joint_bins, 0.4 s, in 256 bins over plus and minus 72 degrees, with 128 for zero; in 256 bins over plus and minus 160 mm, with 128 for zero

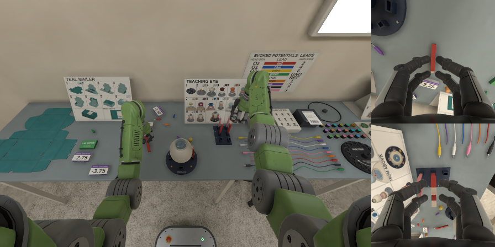R joints 12 47 25 28 142 127 -56, 672 -289 169, -1 12 -99, -100 -1 0, 24, tips 19 -20 147, 18 20 147, -18 20 147, -18 -20 147. L joints 2 9 31 77 122 142 52, 563 224 117, 12 4 -99, -35 94 0, 9, tips 18 12 147, 18 -13 147, -18 -13 147, -18 12 147. Torso joints 809. Base. Head 0 50. Camera 113 -1 791, 64 0 -77, 0 -100 0

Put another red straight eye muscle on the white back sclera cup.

128 128 127 128 128 128 128 48 128 128 128 128 128 128 128 128 128 128 128 128 128 128 128 128 128 128 128 19 128 128 128 128 128 128 128 128 128 128 128 128 128 128 128 128 128 128
